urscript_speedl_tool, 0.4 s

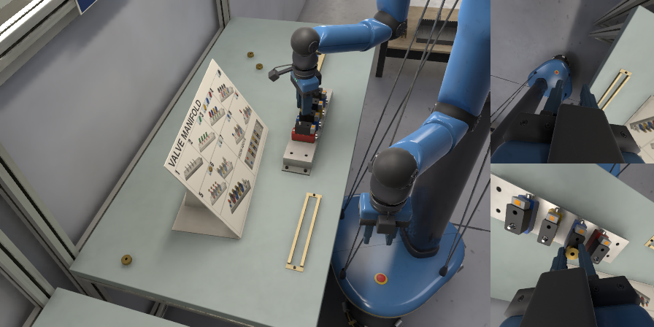R 103 839 992, 0 100 1, 30 0 -95, 25. L 217 813 513, 0 100 0, -99 0 13, 36. Base. Camera 953, -6 73 68, 100 9 0

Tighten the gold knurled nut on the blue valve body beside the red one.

speedl(in_tool([0.000, 0.000, 0.001, 0.00, 0.00, 1.08]), a=5) # right
rq_move(255) # right
speedl(in_tool([0.000, 0.000, 0.000, 0.00, 0.00, 0.00]), a=5) # left
rq_move(158) # left
set_base([0.000, 0.000, 0.000])
